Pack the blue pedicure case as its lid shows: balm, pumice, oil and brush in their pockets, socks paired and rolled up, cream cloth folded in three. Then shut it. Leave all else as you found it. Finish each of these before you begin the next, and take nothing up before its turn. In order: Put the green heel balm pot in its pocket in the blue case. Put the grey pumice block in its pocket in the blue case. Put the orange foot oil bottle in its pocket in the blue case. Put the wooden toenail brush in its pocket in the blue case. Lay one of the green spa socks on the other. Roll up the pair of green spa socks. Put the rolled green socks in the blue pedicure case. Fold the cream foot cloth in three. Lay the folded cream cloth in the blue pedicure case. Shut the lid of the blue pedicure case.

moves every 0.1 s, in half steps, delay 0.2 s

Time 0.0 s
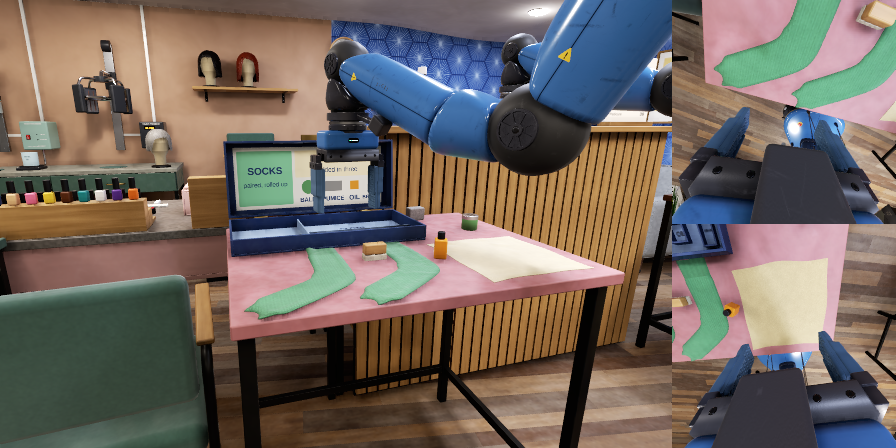C514 R601521478500600500593500537094e644487415 L504538411500600500593500537094e553504353

hold
E490510
E465535
E436565
E417585
E418584
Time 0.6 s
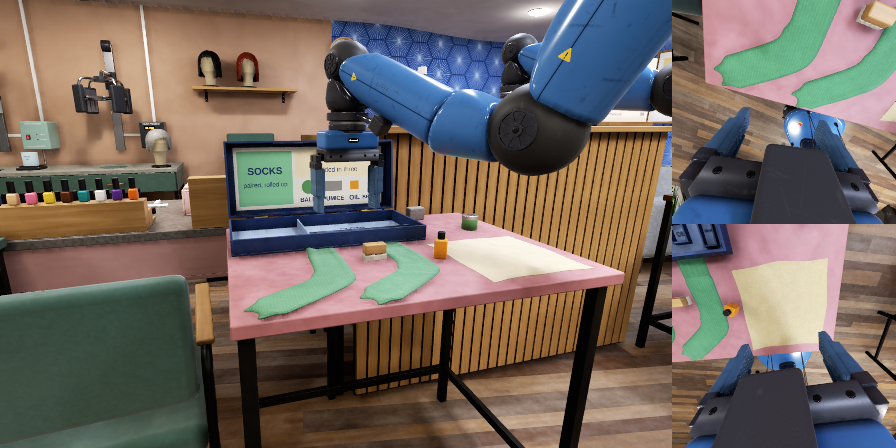C514 R601521478500600500593500537094e644487415 L504538411500600500593500537094e553504353

E440561
hold
hold
hold
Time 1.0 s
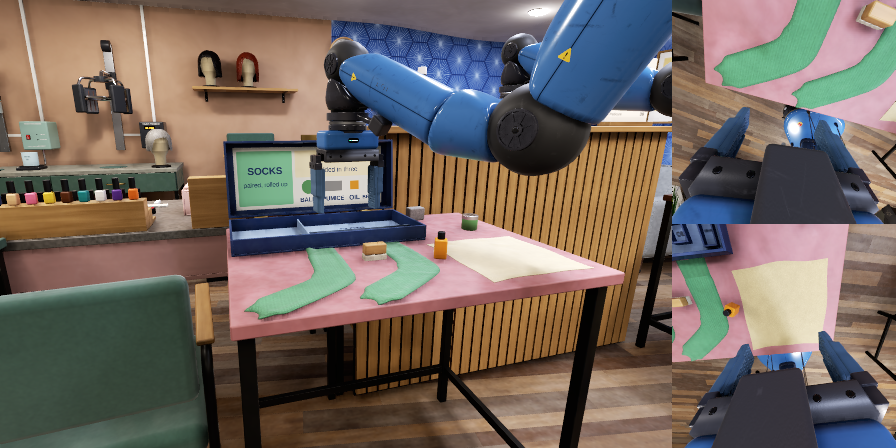C514 R601521478500600500593500537094e644487415 L504538411500600500593500537094e553504353

hold
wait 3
B501500502
B504500505
L500500500 B507501510
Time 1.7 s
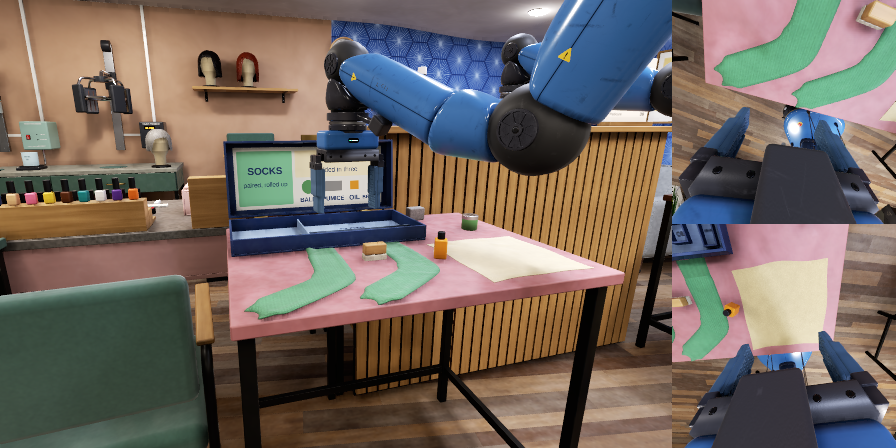C514 R601521478500600500593500537094e644487415 L504538411500600500593500537094e553504353

B511502514
B514502519
B517502523
B520502527
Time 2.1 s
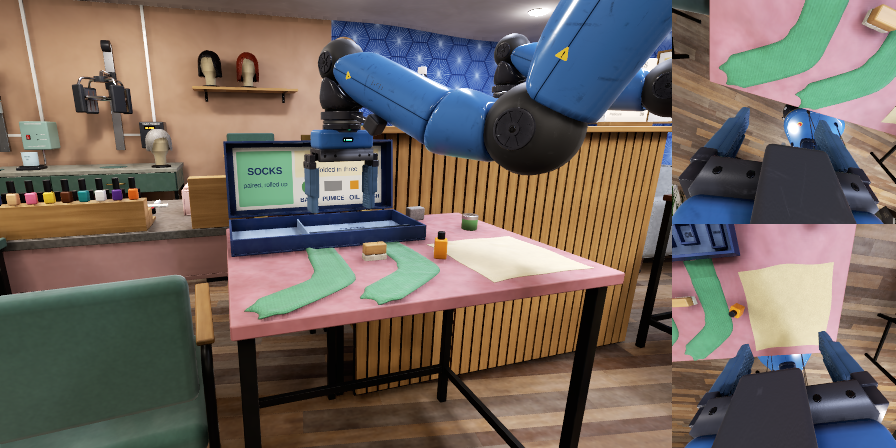C514 R596521479500600500592500540094e640487417 L500538410500600500592500540094e551504353

B523503531
B525504534
B526504537
B528504540
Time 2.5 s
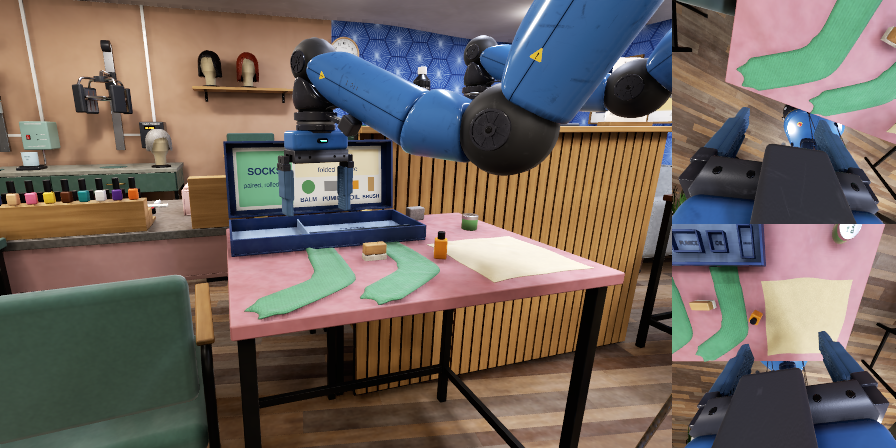C514 R578521483500600500588500547094e628487425 L489538406500600500588500547094e544504354

B530504542
B532505543
B533505545
B533505546
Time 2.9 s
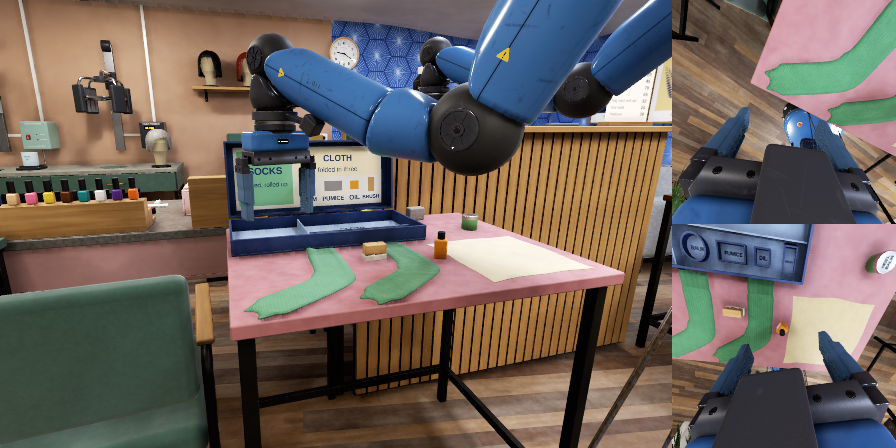C514 R553521485500600500582500557094e609487434 L473538398500600500582500557094e535504353

B533505546
R501498498 B533505546
B533505545
B532505544
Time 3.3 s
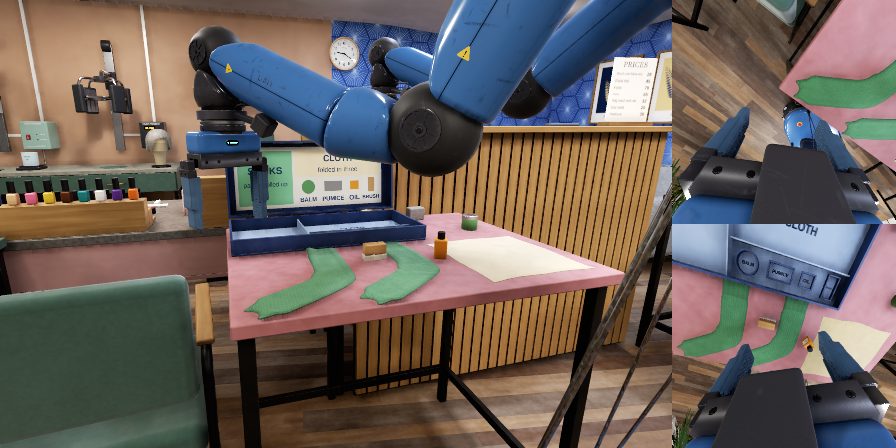C514 R523521485500600500573500568094e586487441 L456538387500600500573500568094e523504351

B531505543
B529504541
B528504538
B526504535
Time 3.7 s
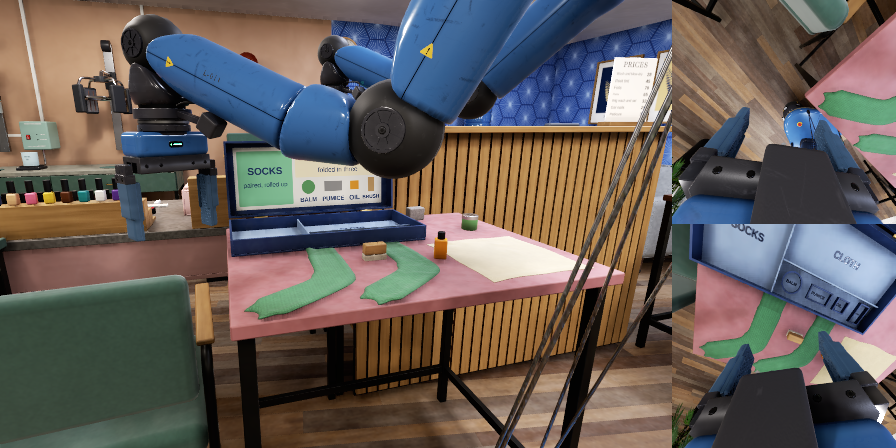C514 R494521480500600500563500578094e562487445 L442538374500600500563500578094e513504347

B524503532
B520502529
B518502525
B515502521
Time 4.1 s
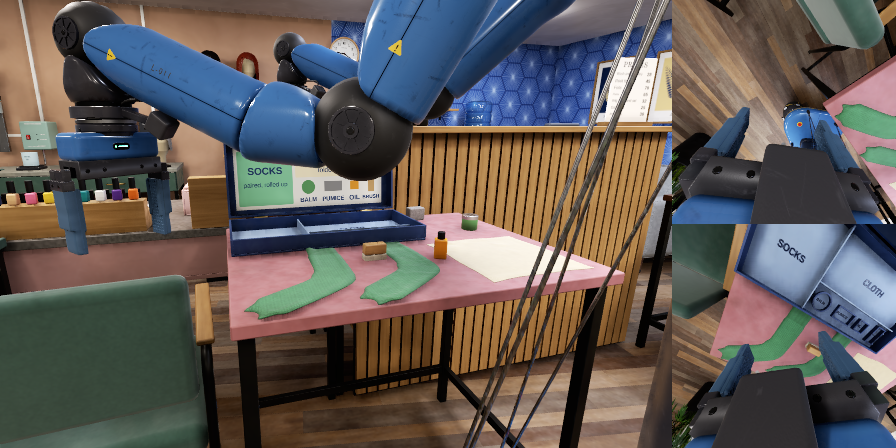C514 R471521473500600500554500584094e543487446 L431538362500600500554500584094e505504343

B512502517
B508501512
B505501507
hold
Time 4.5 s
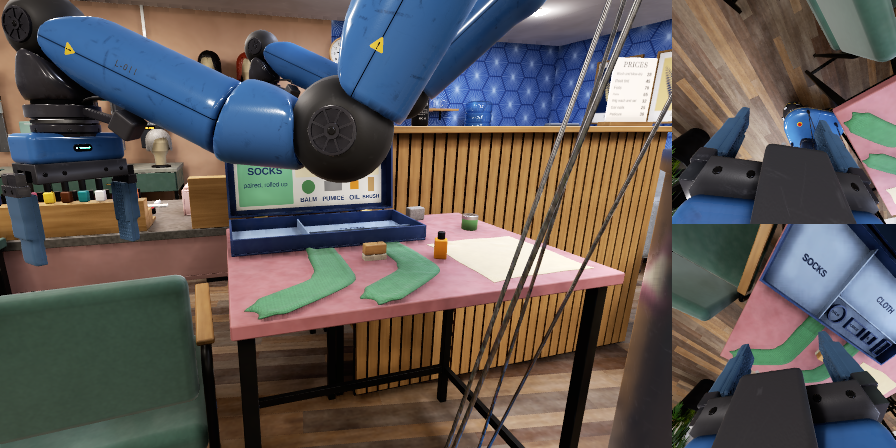C514 R458521467500600500548500588094e532487446 L425538354500600500548500588094e501504340

hold
hold
hold
hold
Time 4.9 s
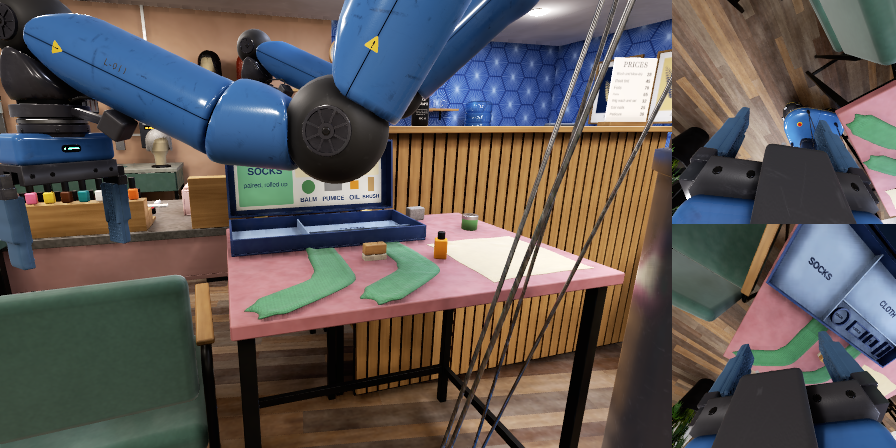C514 R456521466500600500547500588094e529487445 L424538352500600500547500588094e500504340

hold
R535512520504506515476
R574522542509512526500
R595524551508516522500
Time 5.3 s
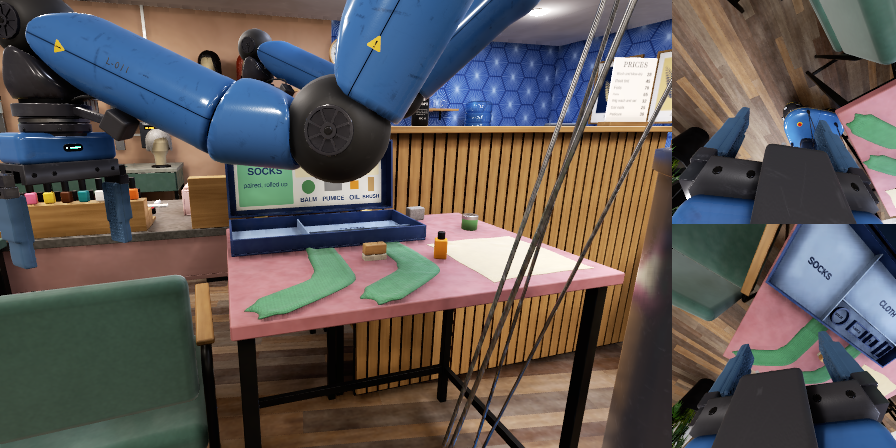C514 R456521466500600500547500588094e530487445 L425538352500600500547500588094e500504340

R597522550505516512500
R597526547502514506500
R593528545503514503500
R591528546502516499500
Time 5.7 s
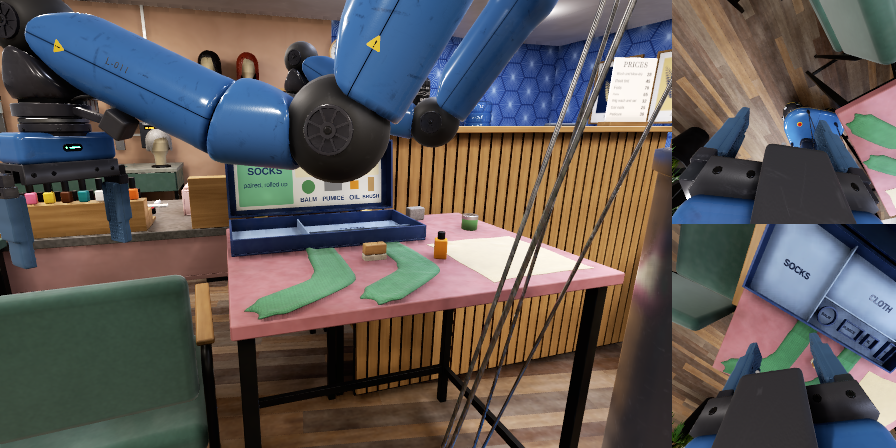C514 R474526476485599506556503583070e550502445 L425538352500600500547500588094e500504340

R592526548500516497500
R595526545500514497500
R598526545499514496500
R598526545499516493500
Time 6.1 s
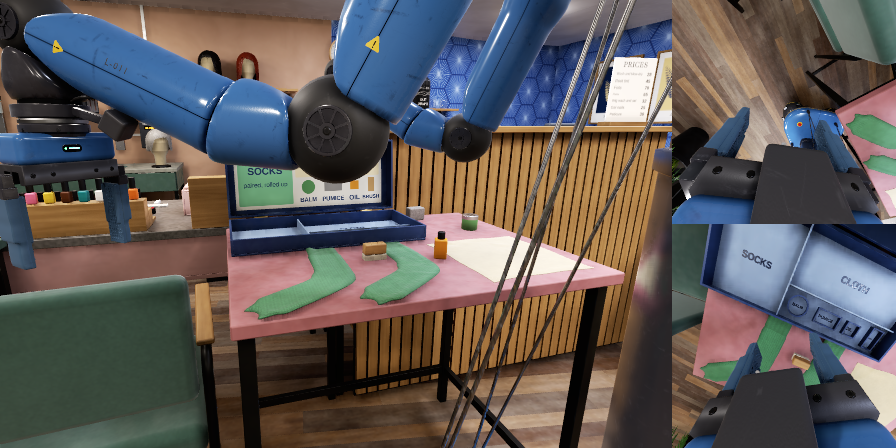C514 R495532486485599509565503576070e566509444 L424538352500600500547500588094e500504340

R595526545499516493500
R594526544496514493500
R594526544496514493500
R595526545496516493500
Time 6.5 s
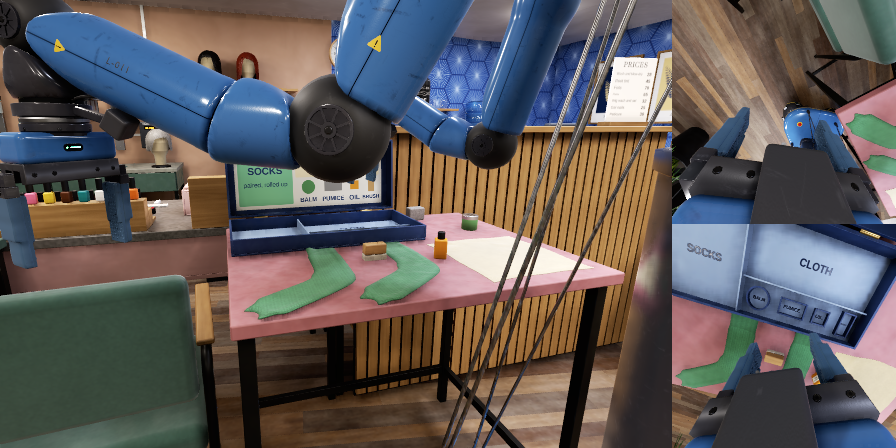C514 R517538496490599509573502568070e577512441 L425538352500600500547500588094e500504340

R595526545494516492500
R595524545494514492500
R595526545494514492500
R594526544493516495500
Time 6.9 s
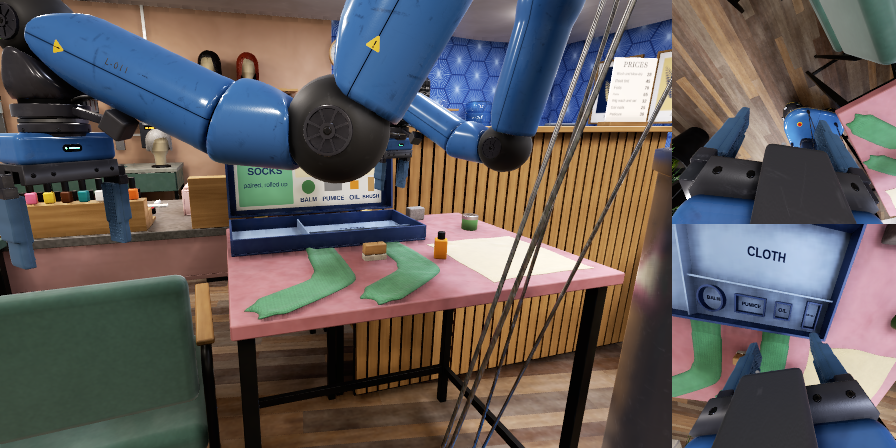C514 R537544506495600506581501559070e583513441 L425538352500600500547500588094e500504340

R594526544493516495500
R595524545496514495500
R594524546499514498500
R594526546502514499500
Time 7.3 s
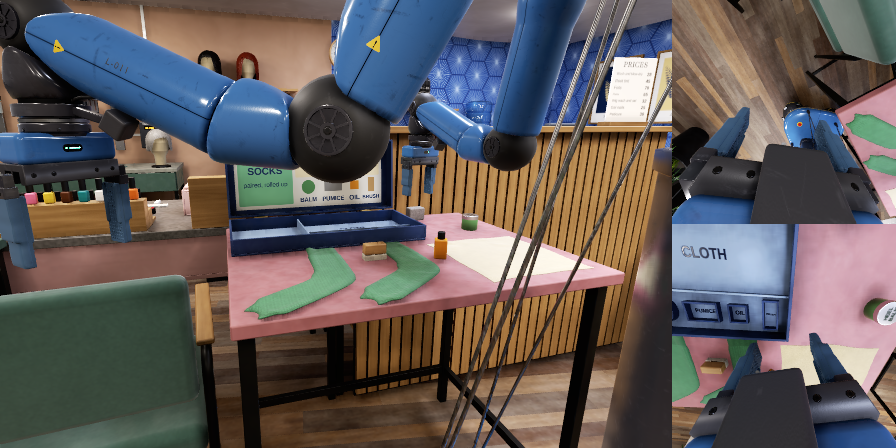C514 R559550516499600500587501549070e586512443 L425538352500600500547500588094e500504340

R594526546502514499500
R594524546502516499500
R592524548502516499500
R594524549502514499500
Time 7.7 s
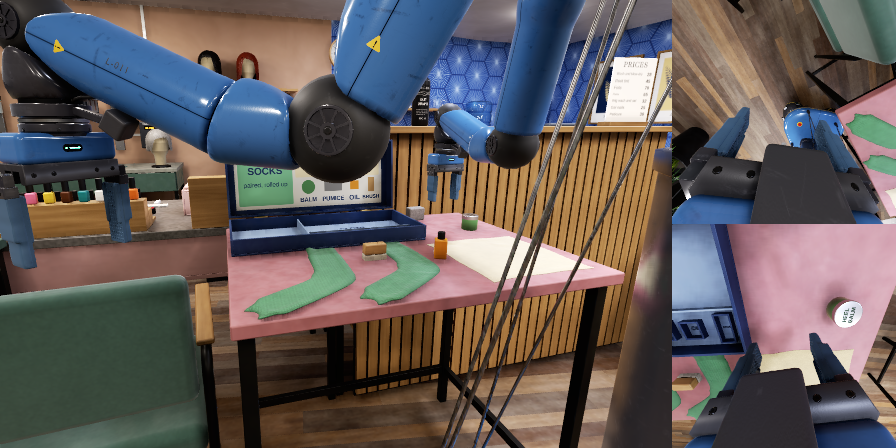C514 R580556526500600500592501540070e589512448 L425538352500600500547500588094e500504340

R587522544500514500500
R553514529
R517504511
hold
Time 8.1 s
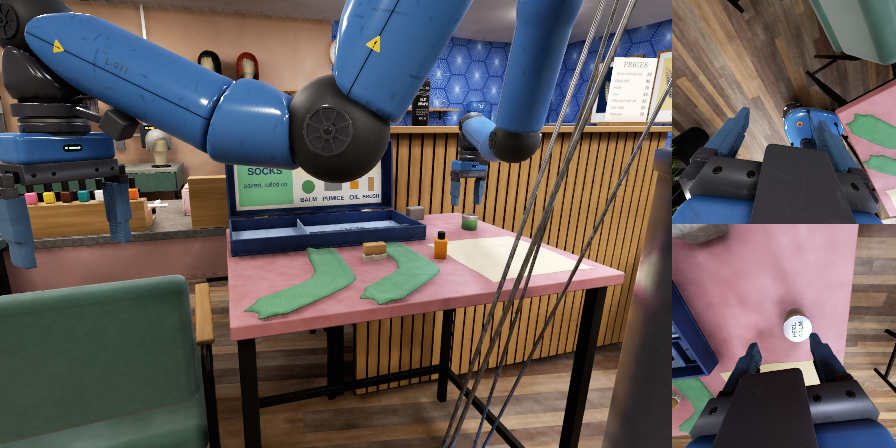C514 R600561535499600499596501529070e594509456 L425538352500600500547500588094e500504340

hold
hold
hold
R503522503
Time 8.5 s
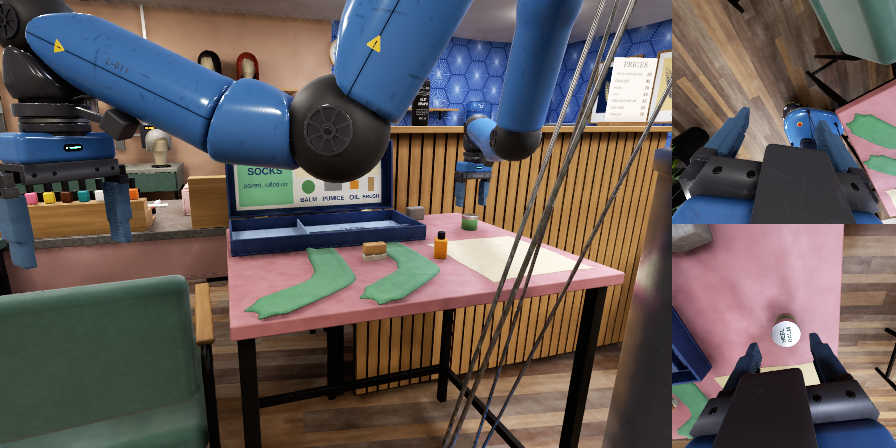C514 R602562537499600500596501528070e595509458 L425538352500600500547500588094e500504340

R504542505
R503546503
R500540503
R500536500
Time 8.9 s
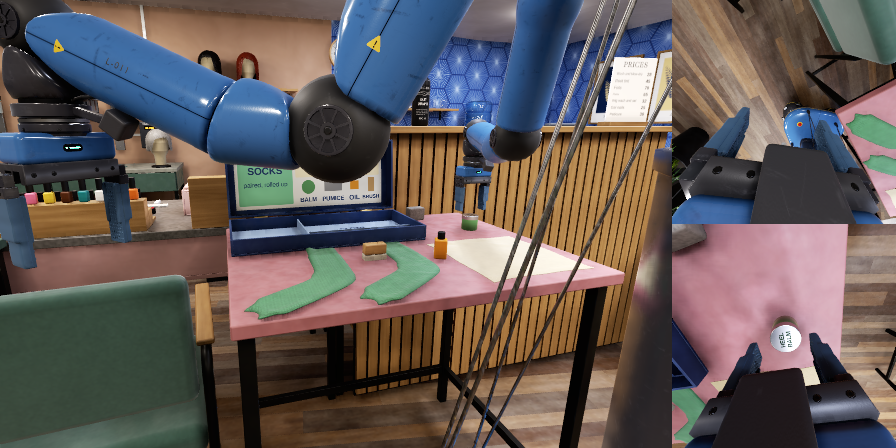C514 R602566537500600500596501528070e595509458 L425538352500600500547500588094e500504340

R499532498
R499520498
R500506500
hold
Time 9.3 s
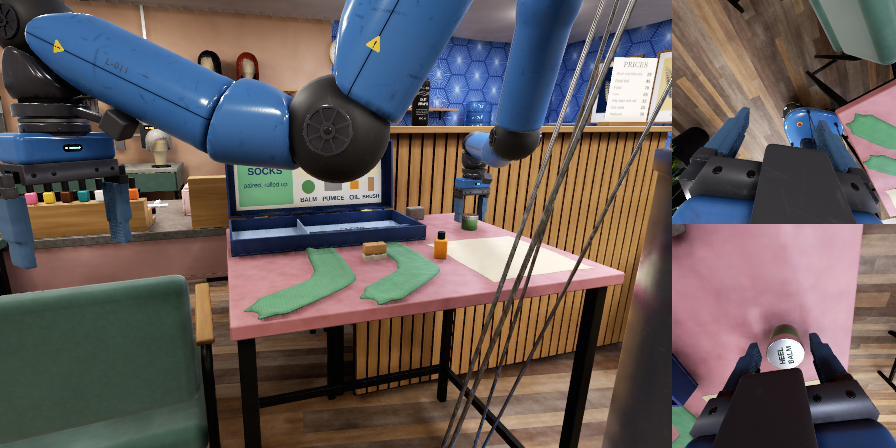C514 R602575537500600500596501528070e595509458 L425538352500600500547500588094e500504340

hold
R500500500500500500471
hold
hold
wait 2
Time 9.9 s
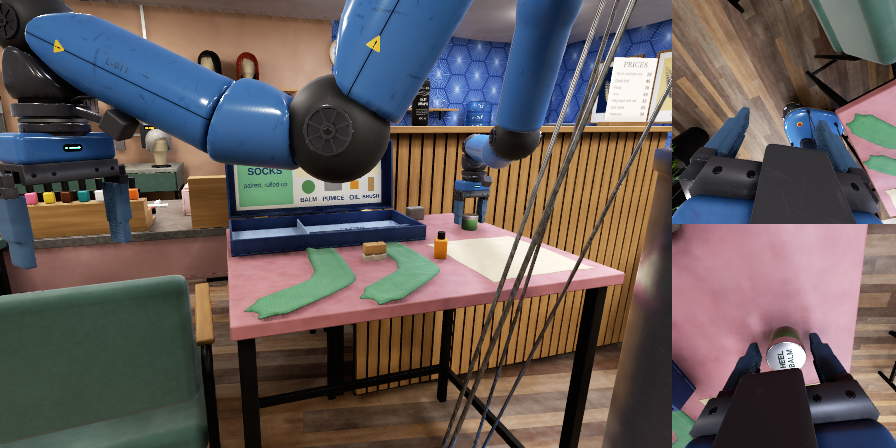C514 R602576538500600500596500528069e595509458 L425538352500600500547500588094e500504340

hold
R502480499
R502450499
R493432498
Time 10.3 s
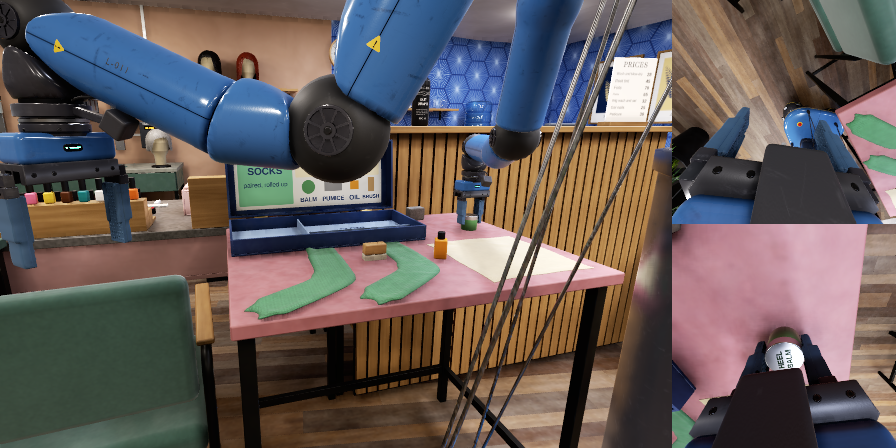C514 R602576538500600500596500528048e595509458 L425538352500600500547500588094e500504340

R479430491
R455448483
R426478474
R409496467
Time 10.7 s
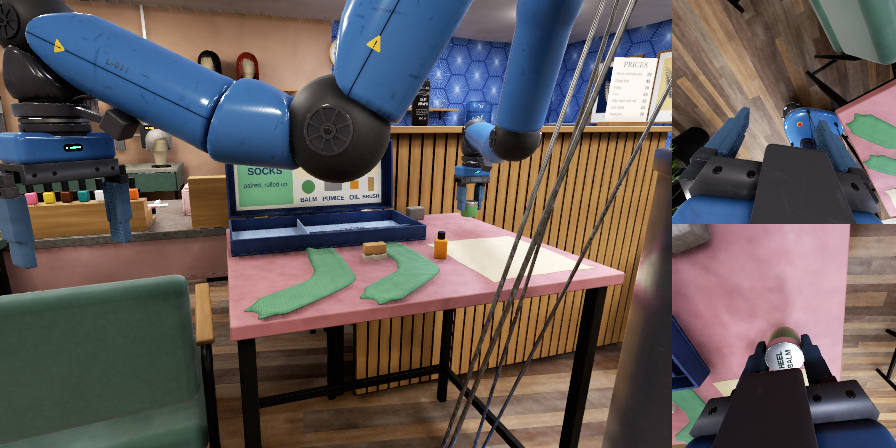C514 R600563537500600500596500528048e594509457 L425538352500600500547500588094e500504340

R404500466500500500500
R402500465
R405500465
R405500465
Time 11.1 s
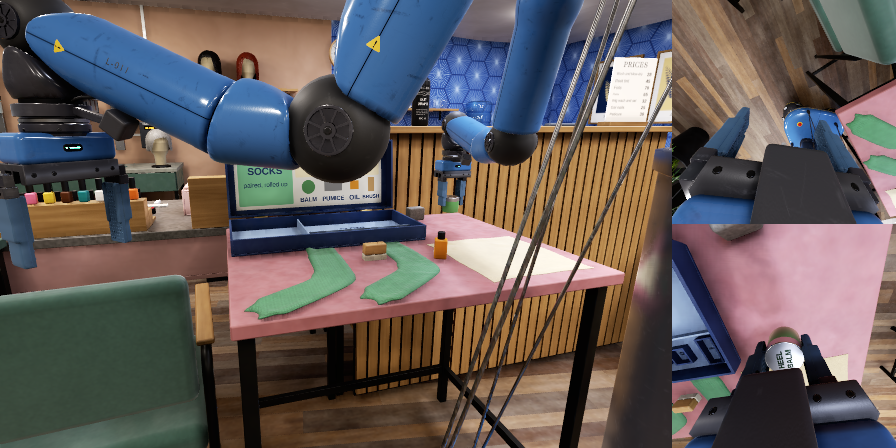C514 R582560530500600500596500528048e589511451 L425538352500600500547500588094e500504340

R404498466
R406500466
R406500466
R404498466
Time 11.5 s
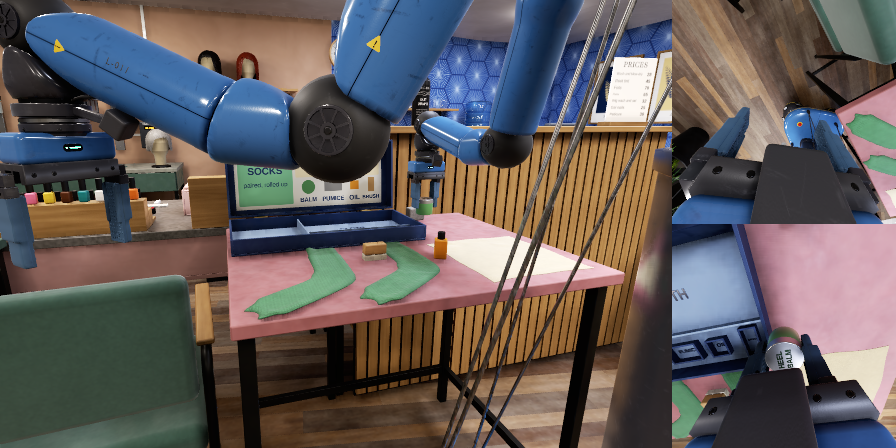C514 R561560522500600500596500528048e585512447 L425538352500600500547500588094e500504340

R405498465
R406500466
R405498468
R404498466
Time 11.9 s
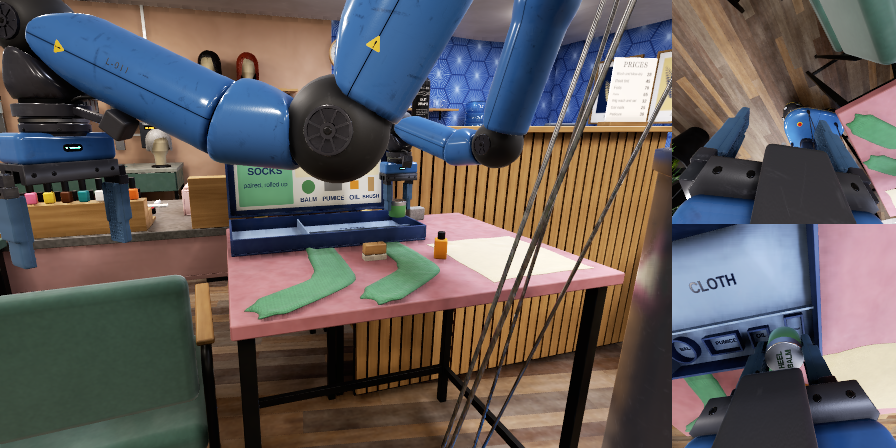C514 R539560515500600500596500528048e580511447 L425538352500600500547500588094e500504340

R404498466
R406498466
R406498466
R406498466
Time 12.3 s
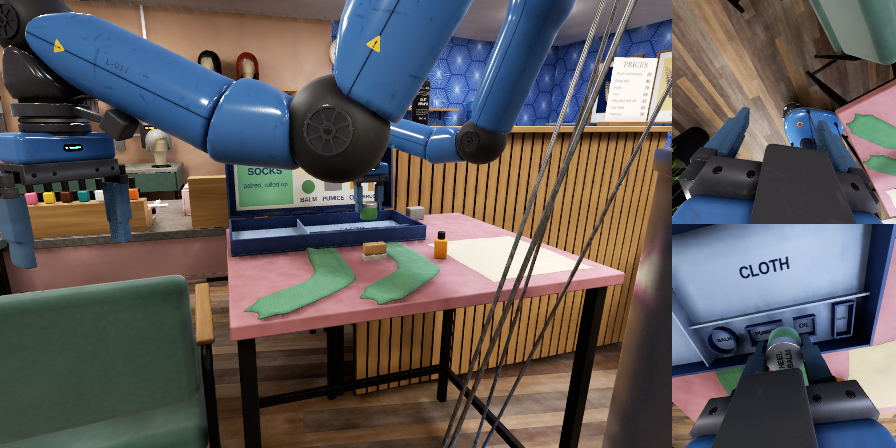C514 R518560507500600500596500528048e572509449 L425538352500600500547500588094e500504340

R406500466
R423512473
R452534483
R478538492
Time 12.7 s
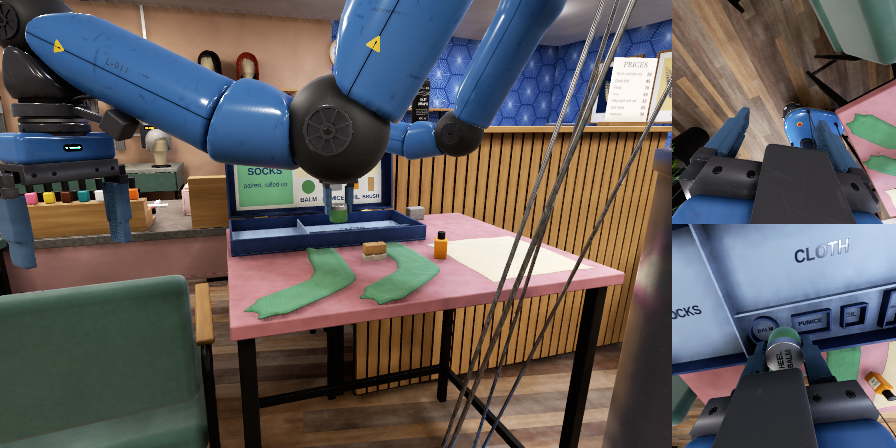C514 R497560500500600500596500528048e561505451 L425538352500600500547500588094e500504340

R495520497
hold
hold
hold
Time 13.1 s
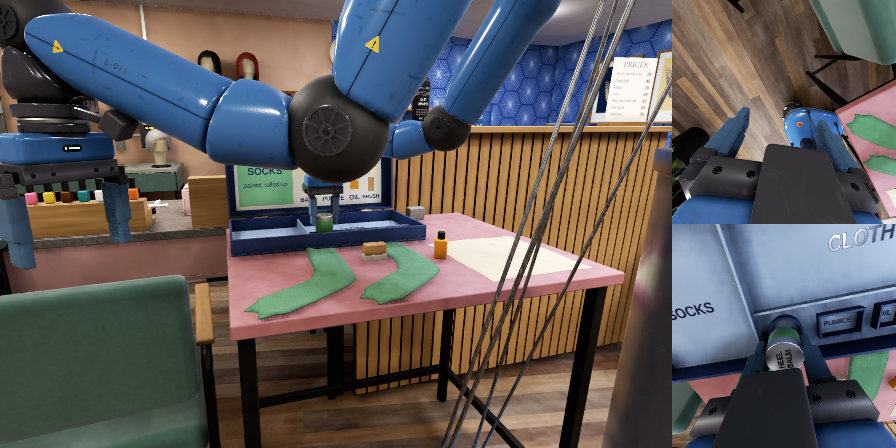C514 R490566497500600500596500528048e556503452 L425538352500600500547500588094e500504340

hold
R503508503
R504518505
R504520505
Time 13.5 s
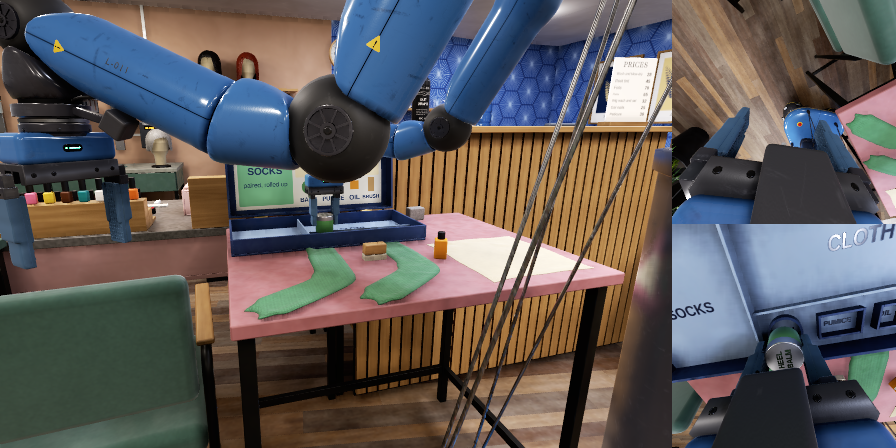C514 R490567497500600500596500528048e556503452 L425538352500600500547500588094e500504340

R501518502
R500520500
R500520500
R500510500
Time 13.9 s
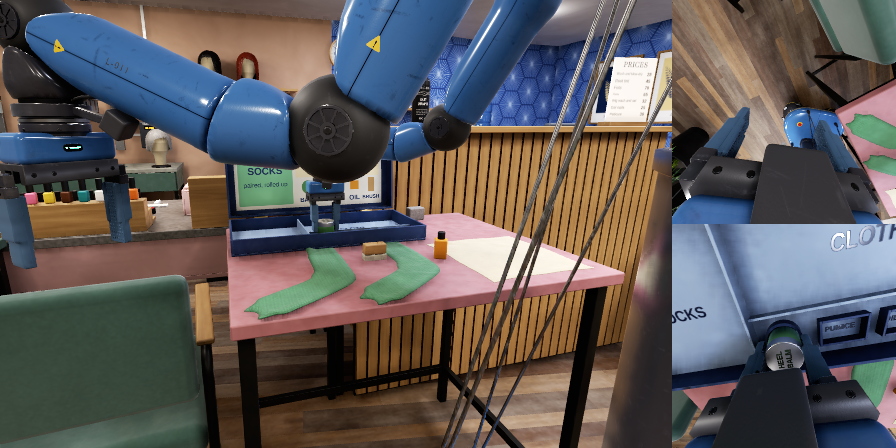C514 R491571498500600500596500528048e556503452 L425538352500600500547500588094e500504340

hold
hold
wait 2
R502500499500500500510
hold
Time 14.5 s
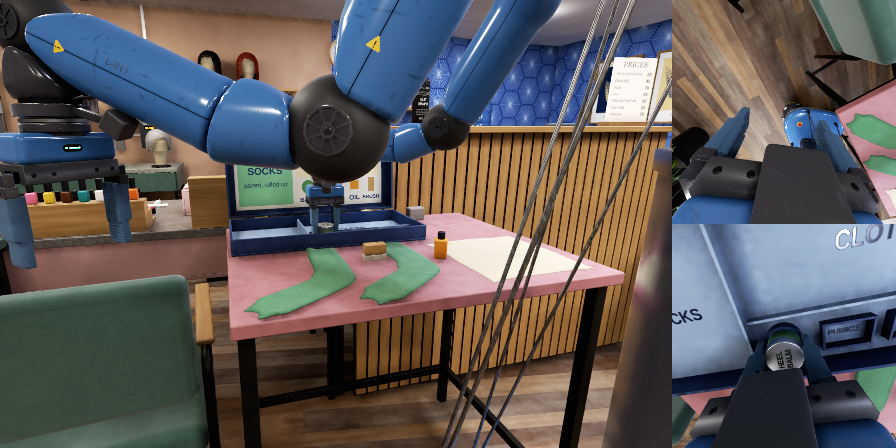C514 R491573498500600500596500528048e556503453 L425538352500600500547500588094e500504340

hold
hold
hold
hold
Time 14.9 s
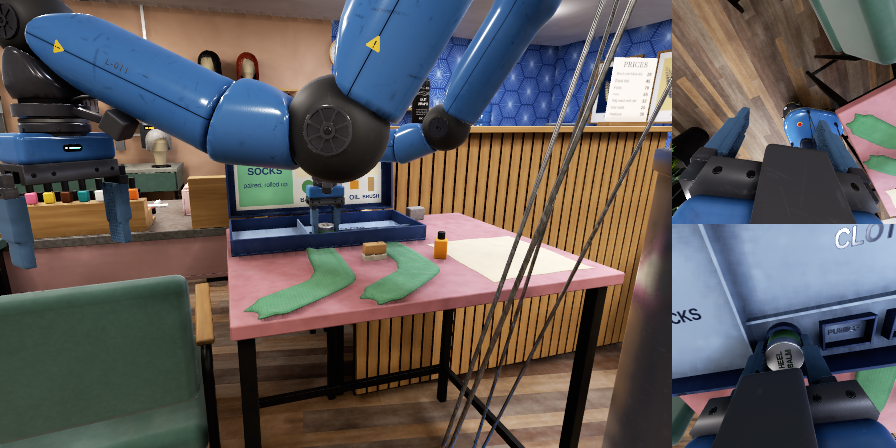C514 R491574498500600500596500528050e556503453 L425538352500600500547500588094e500504340

R500484500
R500458500
R509440505
R526432512503500500500
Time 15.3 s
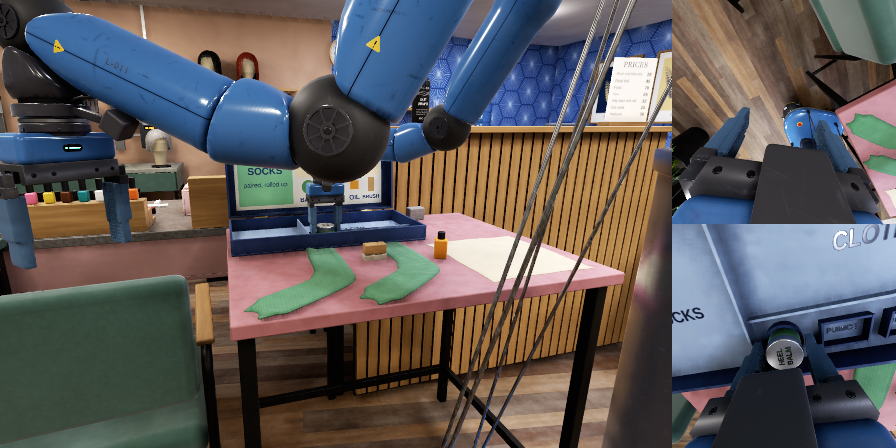C514 R491571498500600500596500528058e556503452 L425538352500600500547500588094e500504340

R548448523506498500500
R572478536508498501500
R587498544510498502500
R591504546511496504500
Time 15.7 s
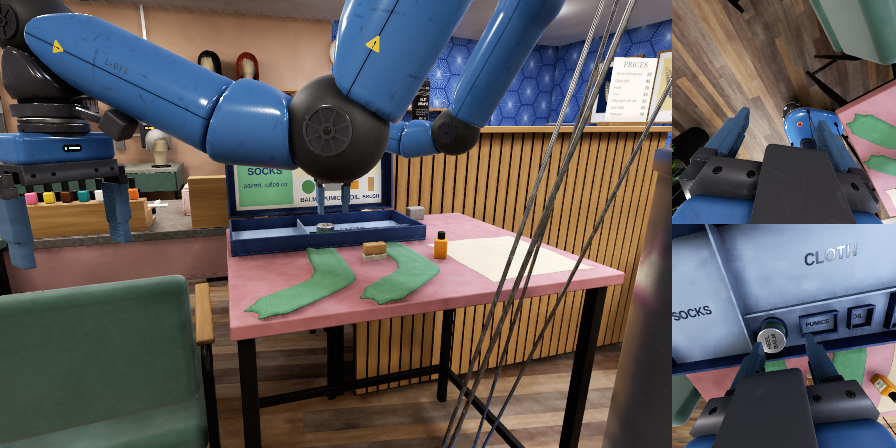C514 R498559502499600503596500529058e561505451 L425538352500600500547500588094e500504340

R591504546511496504500
R590504545511498504500
R587502544511498504500
R588502546511498501500
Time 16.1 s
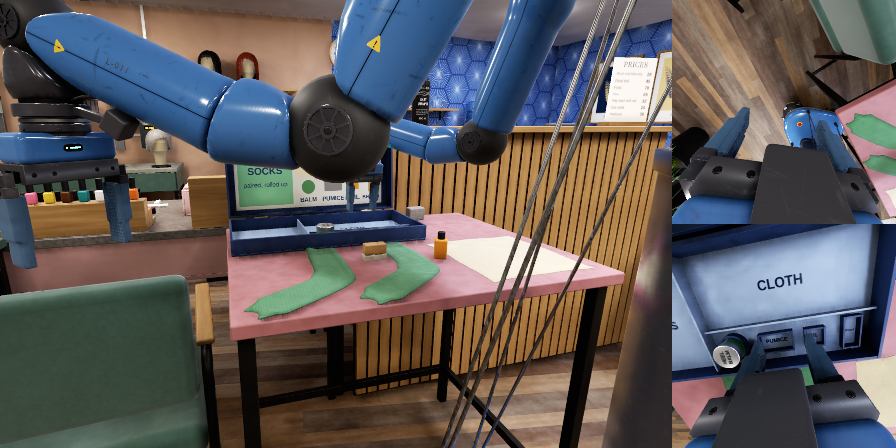C514 R518559512496599511595501531058e573510447 L425538352500600500547500588094e500504340

R588502546511498501500
R590504545511496504500
R588502546511496504500
R588502546513498503500
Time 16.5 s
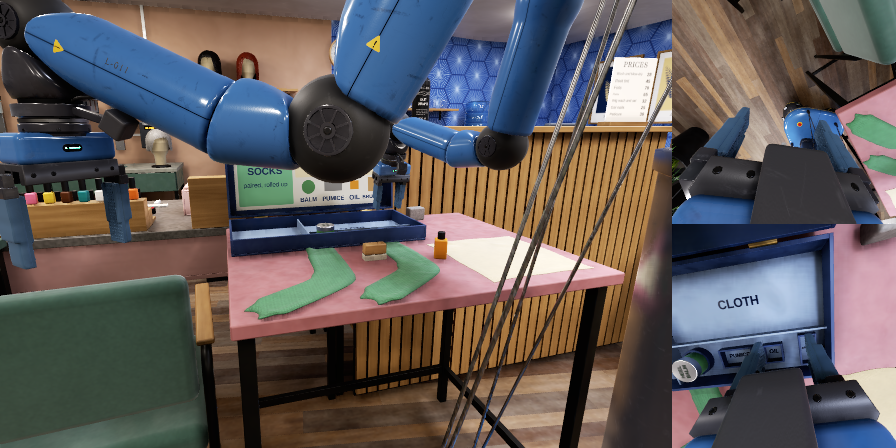C514 R538560522493598519594501533058e582512443 L425538352500600500547500588094e500504340

R588502549513498503500
R585502551510498502500
R573502562510498502500
R554502577508498501500
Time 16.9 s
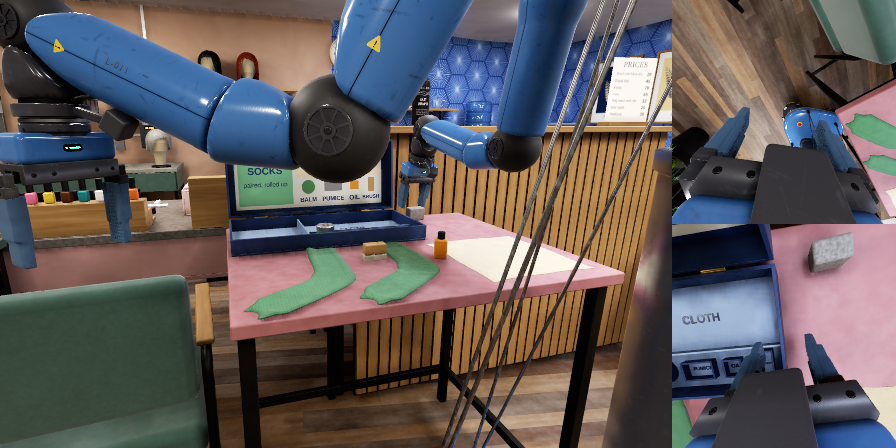C514 R557561533489596527594501535058e587513441 L425538352500600500547500588094e500504340

R533502589506500500500
R511498598
R496498600
R489498598
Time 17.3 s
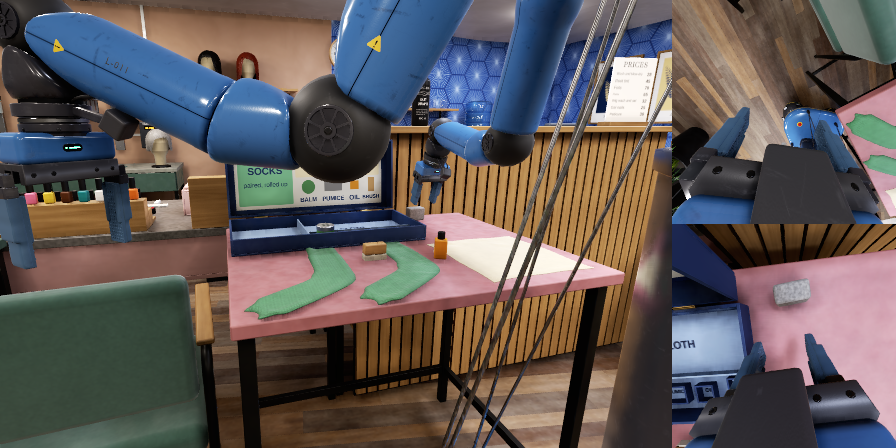C514 R568561550488594531593500536058e588511451 L425538352500600500547500588094e500504340

R489498574
R494498534
R500498506
hold
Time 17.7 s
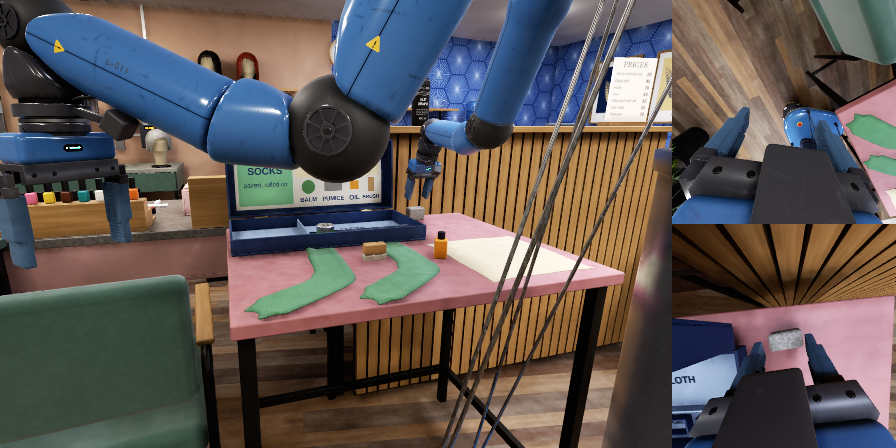C514 R566561569488594531593500536058e585503470 L425538353500600500547500588094e500504340

hold
hold
R498510501500498500522
R498520501
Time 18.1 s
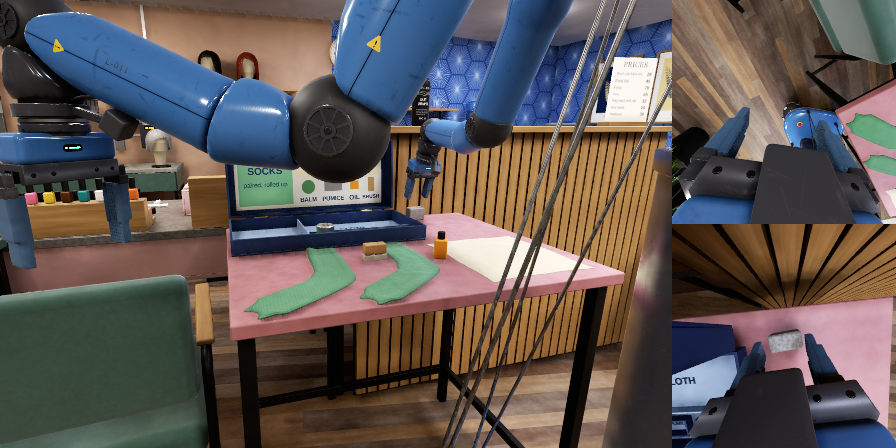C514 R566561568488594532593500536058e585503471 L425538352500600500547500588094e500504340

R501524502
R501524502
R500526500500498500500
R500532500
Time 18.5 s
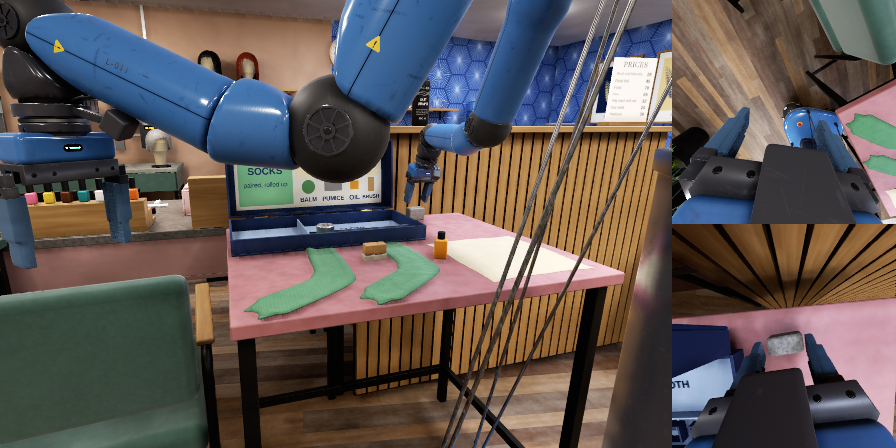C514 R566565569488594531593500537064e585502472 L425538352500600500547500588094e500504340

R501538502
R500538500
R500524500
hold
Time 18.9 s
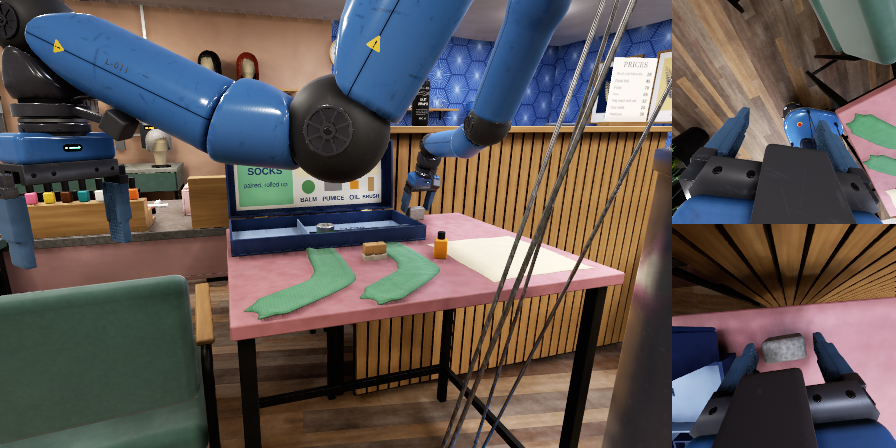C514 R566573569487594531593500538080e585502473 L425538352500600500547500588094e500504340

hold
hold
hold
R500500500500500500472
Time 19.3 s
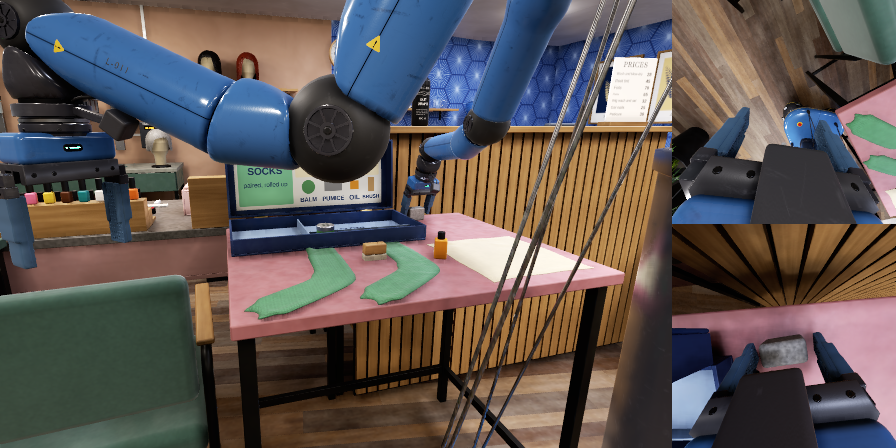C514 R566575569487594531593500538080e585501474 L425538352500600500547500588094e500504340

hold
hold
hold
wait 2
R500494500
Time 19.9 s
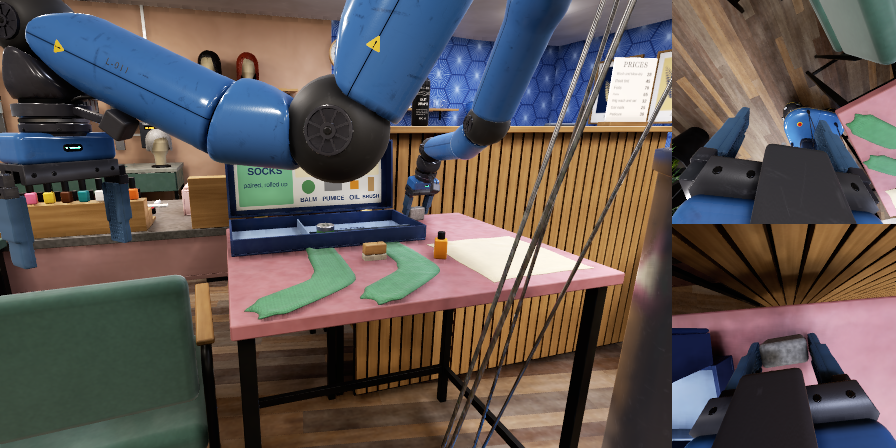C514 R566575569487594531593500538064e585501474 L425538352500600500547500588094e500504340

R500466500
R500438497
R503430485
R504438465
